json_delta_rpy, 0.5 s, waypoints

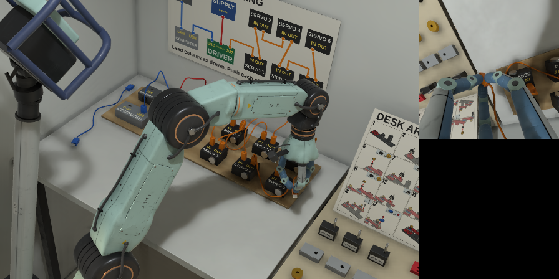R 448 -230 113, -11 -7 -99, 79 60 -13, 17, tips 0 -21 144, 12 -7 143, -11 -8 143. Base. Camera -607 -607 1152, 66 40 -64, 56 -83 5

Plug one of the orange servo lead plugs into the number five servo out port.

{"arm": {"position": {"x": 19.1, "y": 16.9, "z": 17.2}, "rotation": {"roll": 11.2, "pitch": -14.2, "yaw": -14.1}, "grip": 0.21, "thumb": {"thumb_x": 0.0, "thumb_y": 1.7, "thumb_z": -0.5}, "index": {"index_x": -34.1, "index_y": -3.2, "index_z": -23.8}, "middle": {"middle_x": 33.9, "middle_y": -2.5, "middle_z": -23.1}}}
